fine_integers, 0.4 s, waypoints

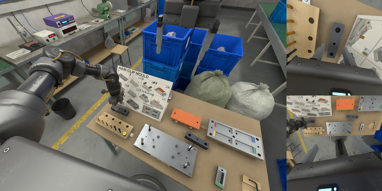R 457 13 588, 0 0 -100, 0 -100 0, 110. L 545 336 77, 0 0 -100, 99 -14 0, 55. Base. Camera 125 23 757, 63 19 -75, 29 -96 0
45680,1303,58841,31411,3,3,11000,54529,33614,7700,-23666,-20602,-39,5531,0,0,0

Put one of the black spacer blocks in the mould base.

45687,1287,58834,31413,3,2,11000,54559,33660,2422,-23793,-20553,47,5531,-5,0,-2
